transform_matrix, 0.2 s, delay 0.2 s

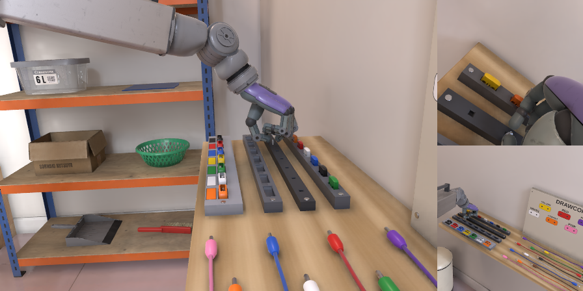R 693 445 13, -3 0 -100, 99 15 -3, 0, tips 17 36 104, 19 59 104, 7 36 86, -8 31 78, -18 32 69. Base. Camera 740 -242 212, -22 94 -28, 98 21 -5
matrix: -0.145 0.989 -0.033 0.693 0.989 0.145 -0.003 0.445 0.002 -0.033 -0.999 0.013; gripper: 0.000; thumb: 0.017 0.036 0.104; index: 0.019 0.059 0.104; middle: 0.007 0.036 0.086; ring: -0.008 0.031 0.078; little: -0.018 0.032 0.069
base: 0.000 0.000 0.000

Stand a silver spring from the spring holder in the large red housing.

matrix: -0.145 0.989 -0.033 0.694 0.989 0.145 -0.003 0.442 0.002 -0.033 -0.999 0.025; thumb: 0.017 0.037 0.104; ring: -0.008 0.031 0.077; little: -0.018 0.033 0.070
